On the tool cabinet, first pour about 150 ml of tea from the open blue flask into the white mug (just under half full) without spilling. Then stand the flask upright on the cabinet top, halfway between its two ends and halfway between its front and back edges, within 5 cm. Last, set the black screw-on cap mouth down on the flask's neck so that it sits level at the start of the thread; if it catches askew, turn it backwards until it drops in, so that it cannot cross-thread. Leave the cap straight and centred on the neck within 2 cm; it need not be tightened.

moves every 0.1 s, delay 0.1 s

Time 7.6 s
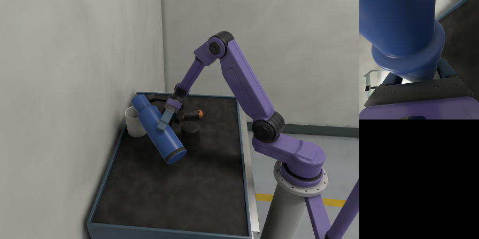C539 R481665431462521410476592532078e532596458

hold
hold
hold
hold
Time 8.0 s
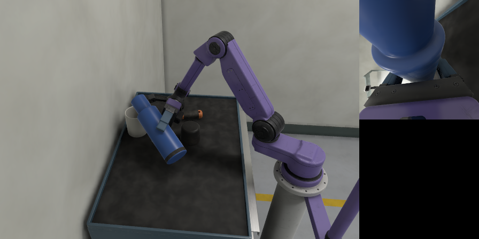C539 R481665431462521410476592532078e532596458

R500501499496499497500
R501503498493499494500
R502498498492499494500
R501491499493500495500
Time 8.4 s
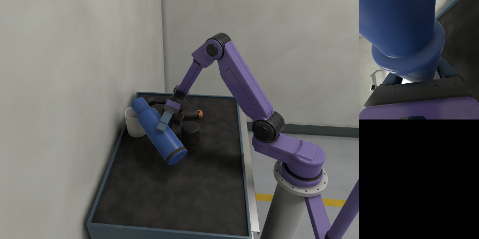C539 R482666430464517408481595525078e530598459

R501489500494500496500
R500491500495500496500
R500492500496500497500
R500493500497500498500
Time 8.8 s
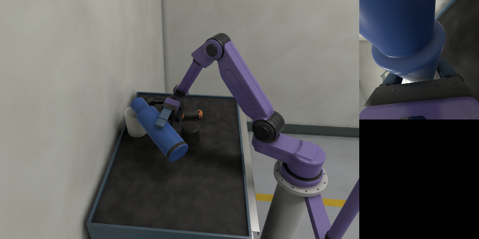C539 R482662430465512407488598517078e530599459

R500493500497500498500
R500494500497500498500
R500495500
R500496500498500499500
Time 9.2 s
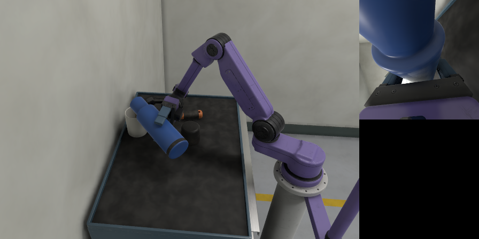C539 R482660430465509407491599513078e530598459

R500496500497500499500
R500496500498500499500
hold
hold
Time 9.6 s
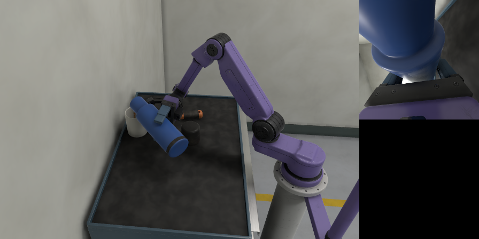C539 R482659430466508406492599511078e530598459

hold
hold
hold
hold
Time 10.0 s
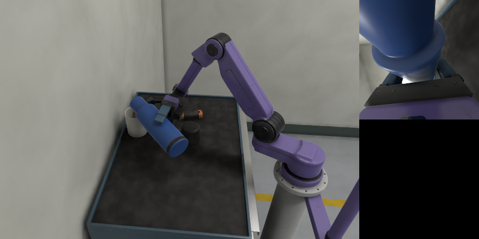C539 R482659430466508406492599511078e530598459

hold
hold
hold
hold
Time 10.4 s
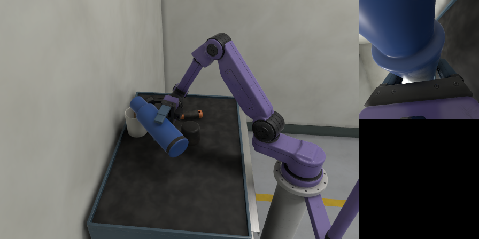C539 R482659430466508406492599511078e530598459

hold
R501498500
R501498500499500500500
R500498500
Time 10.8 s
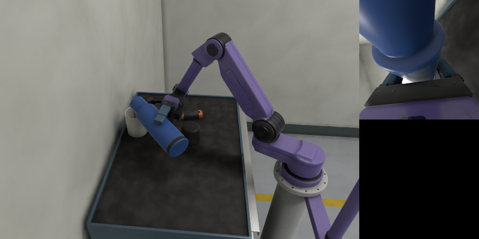C539 R482658430466508406492599511078e530598459

R500498500499500499500
R500498500
R500498500
hold
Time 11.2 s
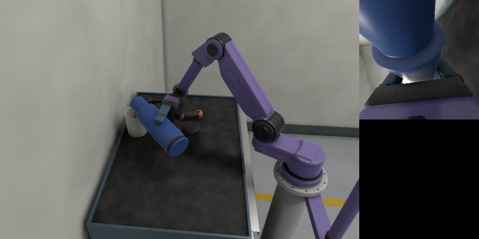C539 R482658430466507406493599510078e530598459

R500498500499500500500
hold
hold
hold
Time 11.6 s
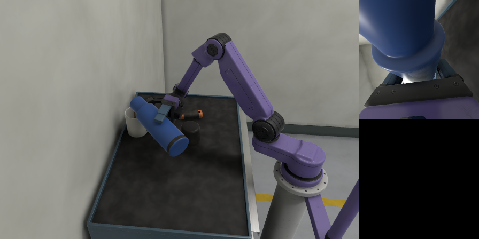C539 R482658430466506406493599509078e530598459

hold
hold
hold
hold
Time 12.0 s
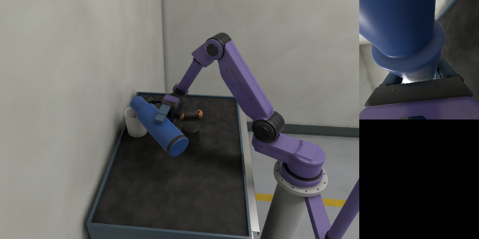C539 R482658430466506406493599509078e530598459

hold
hold
hold
hold
